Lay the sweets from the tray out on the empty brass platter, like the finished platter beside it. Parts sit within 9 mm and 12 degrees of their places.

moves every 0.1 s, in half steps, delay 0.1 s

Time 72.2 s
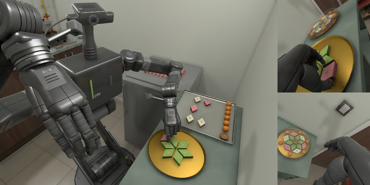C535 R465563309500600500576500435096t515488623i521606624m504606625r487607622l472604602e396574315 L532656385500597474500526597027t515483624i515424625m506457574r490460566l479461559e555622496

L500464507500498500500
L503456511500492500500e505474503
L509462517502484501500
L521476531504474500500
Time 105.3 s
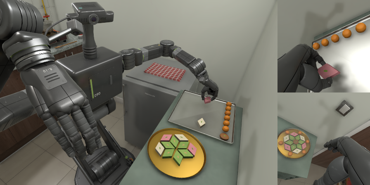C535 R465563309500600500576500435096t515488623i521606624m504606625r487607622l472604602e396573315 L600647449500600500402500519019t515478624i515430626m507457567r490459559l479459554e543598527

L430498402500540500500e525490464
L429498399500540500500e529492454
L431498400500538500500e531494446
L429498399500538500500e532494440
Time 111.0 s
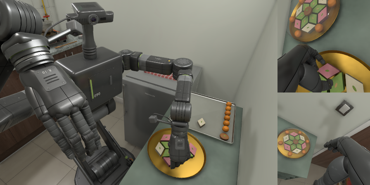C535 R465563309500600500576500435096t515488623i521606624m504606625r487607622l472604602e396573315 L532652353500597526500474597027t515483625i515424626m507456574r490460566l478461560e551593440

L532474541494484499500
L550488561491478499500
L565496579489476498500
L573498589489476498500e528500604
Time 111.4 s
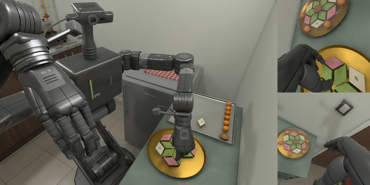C535 R465563309500600500576500435096t515488623i521606624m504606625r487607622l472604602e396573315 L538647360498598522490478597027t515483625i515424626m507456574r490460566l478461560e555590450

L576498592489476498500e521500611
L576496592489476498500e513504609
L574496591490476497500e506508610
L574500591490476497500e498510603
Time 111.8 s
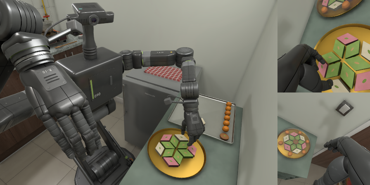C535 R465563309500600500576500435096t515488623i521606624m504606625r487607622l472604602e396573315 L553647377496599513473486595027t515483625i515424626m507456574r490460566l478461560e560590472

L576498592491476495500
L574498591491476495500
L575500594491474495500
L573498589491476495500
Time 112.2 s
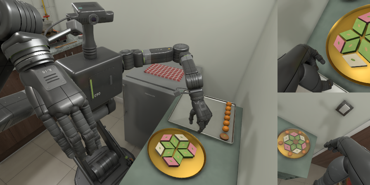C535 R465563309500600500576500435096t515488623i521606624m504606625r487607622l472604602e396573315 L568647395498600506457493590027t515483625i515424626m507456574r490460566l478461560e558593493

L563496575493480496500
L547498559495484497500
L527498534
hold
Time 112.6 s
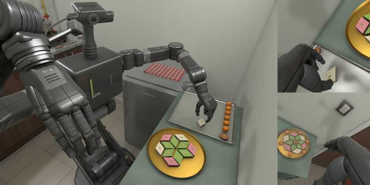C535 R465563309500600500576500435096t515488623i521606624m504606625r487607622l472604602e396573315 L581647411500600500444499583027t515483625i515424626m507456574r490460566l478461560e554596508

hold
hold
hold
hold
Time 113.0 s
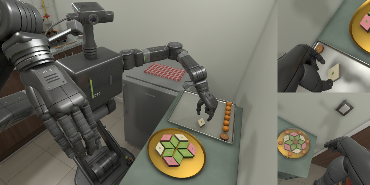C535 R465563309500600500576500435096t515488623i521606624m504606625r487607622l472604602e396573315 L583647412500600500443500582027t515483625i515424626m507456574r490460566l478461560e553596510

hold
L498496499
hold
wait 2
L498524503e500500500
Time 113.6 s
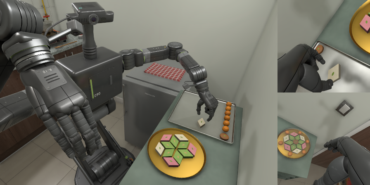C535 R465563309500600500576500435096t515488623i521606624m504606625r487607622l472604602e396573315 L583647412500600500443500582027t515483625i515424626m507456574r490460566l478461560e554596509

L498546503498498499500
L498550503
L496538502500500500500t500497500i500504500
L497524501t500495500i500506500
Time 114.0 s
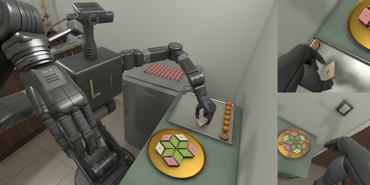C535 R465563309500600500576500435096t515488623i521606624m504606625r487607622l472604602e396573315 L583655412500600500442501581027t515483625i515424626m507456574r490460566l478461560e554597510

L497512501t500495500i500507500
Lt500495500i500507500
L499500502t500495500i500502500
Lt501497499i501506499l501500499
Lt501495499i501508498m500500497r500500497l501500497
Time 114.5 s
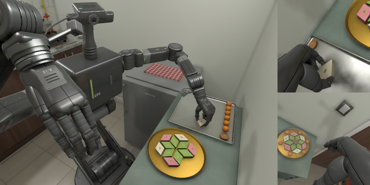C535 R465563309500600500576500435096t515488623i521606624m504606625r487607622l472604602e396573315 L582657412500600500442500582020t515478625i515430626m507456574r490460566l478461560e554598509

hold
Lt500492499i501509499m500500497r500500497
L499496502i501508499m500500497r500500497l500500498
L499480502m500500497l500500498
L498464499
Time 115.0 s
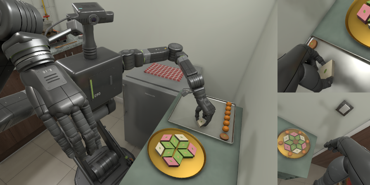C535 R465563309500600500576500435096t515488623i521606624m504606625r487607622l472604602e396573315 L582657412500600500442500582019t515478625i515431626m507456570r490460562l479461557e554598509

L495452493500504500500m500500497r500499498l500499498
L489452482500510500500
L478462462500518500500
L468478440500522500500
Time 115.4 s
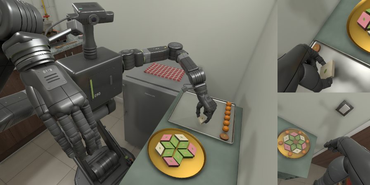C535 R465563309500600500576500435096t515488623i521606624m504606625r487607622l472604602e396573315 L582650411500600500445500583019t515478625i515431626m507456567r490459560l478460554e554596509

L458490420500524500500e522490434
L452496407500524500500e522486422
L451498405500524500500
L450498406498524499500
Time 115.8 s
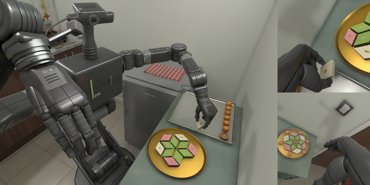C535 R465563309500600500576500435096t515488623i521606624m504606625r487607622l472604602e396573315 L574647396500600500459500591019t515478625i515431626m507456566r490459560l478460554e558594496

L449498408498524499500
L449496408498524499500
L450496406500524500500e501496410
L450498406499524502500e496498407
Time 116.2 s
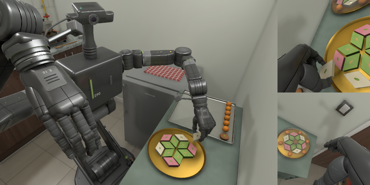C535 R465563309500600500576500435096t515488623i521606624m504606625r487607622l472604602e396573315 L564647376501600500475500597019t515478625i515431626m507456566r490459560l478460554e560594479

L450498406500524500500e490500406
L453498410498524499500e485504410
L458506425498520499500
L467514442498516499500
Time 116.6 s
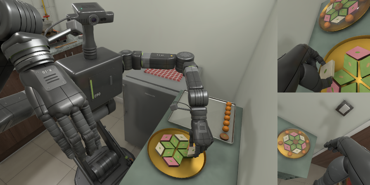C535 R465563309500600500576500435096t515488623i521606624m504606625r487607622l472604602e396573315 L554647357500600500492500600019t515478625i515431626m507456566r490459560l478460554e558594459

L481510468
L496502491499504502500
hold
hold
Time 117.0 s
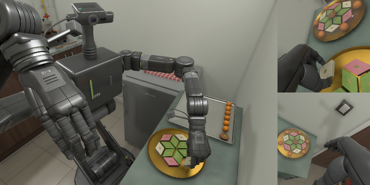C535 R465564308500600500576500435096t515488623i521606624m504606625r487607622l472604602e396573315 L550649348500600500500500600019t515478625i515431626m507456566r490459560l478460554e556596451

hold
hold
hold
hold
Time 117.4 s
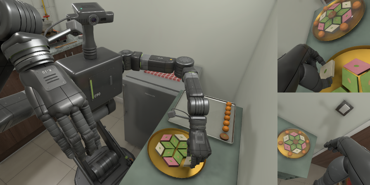C535 R465563309500600500576500435096t515488623i521606624m504606625r487607622l472604602e396573315 L550649349499600500500500600019t515478625i515431626m507456566r490459560l478460554e556596451

hold
L501518505499498497500
L501536505
L501542505
L501528503t501494499i500506499r500499499
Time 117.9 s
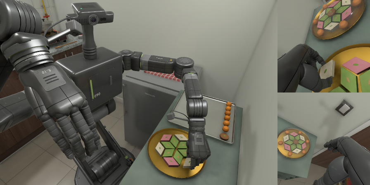C535 R465563309500600500576500435096t515488623i521606624m504606625r487607622l472604602e396573315 L550653349501600500499500600019t515478625i515431626m507456566r490459560l478460554e556598451

L499516502t500498500i500502500r500499500
L498506503t500501500i500499500r500501500
Lt500502500r500501500
L501500503502498501500t500502500i500498500
